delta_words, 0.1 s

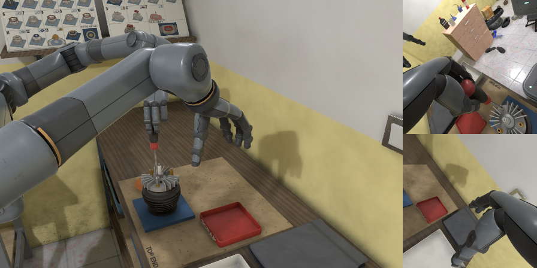R 26 321 601, 0 100 1, 68 0 74, 96, tips 17 -13 122, 29 106 123, 6 107 125, -18 107 121. L -141 387 873, 0 100 0, -3 0 100, 29, tips 17 -23 124, 26 -71 125, 6 -66 124, -13 -40 67. Base. Camera 738, -1 43 90, 100 2 0

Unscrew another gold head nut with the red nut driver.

R left 2 up 1 away 1 tipaway 0t500500500i500500500m500500500r500500500 L left 2 away 1 ccw 19 close 13t501488497i499506499m500502498r500500498 B500500500
